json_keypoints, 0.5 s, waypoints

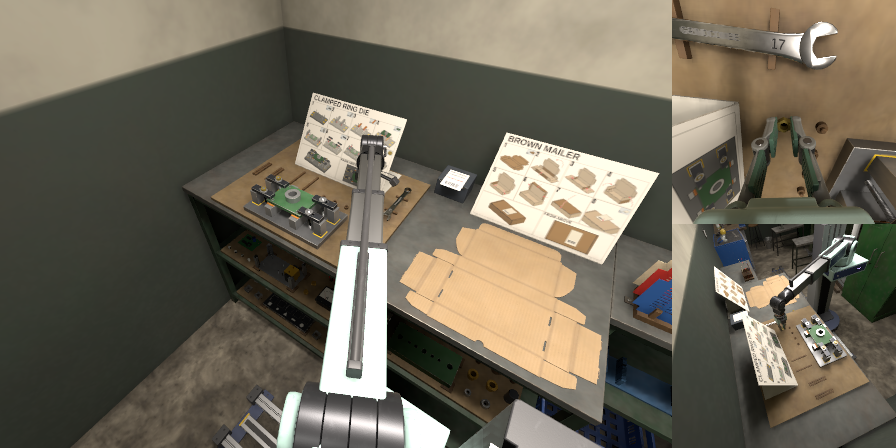R 414 -705 40, 0 0 -100, -15 99 0, 16. Base. Camera 1 102 792, 41 -59 -70, -83 -56 0
{"arm": {"points": [414.4, -704.3, 160.0, 417.1, -722.5, 40.1, 411.7, -686.8, 40.0]}, "base": [0.0, 0.0, 0.000]}

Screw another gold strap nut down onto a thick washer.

{"arm": {"points": [446.7, -645.7, 210.0, 456.9, -656.2, 90.1, 437.1, -635.8, 90.0]}, "base": [0.6, 0.0, 0.000]}
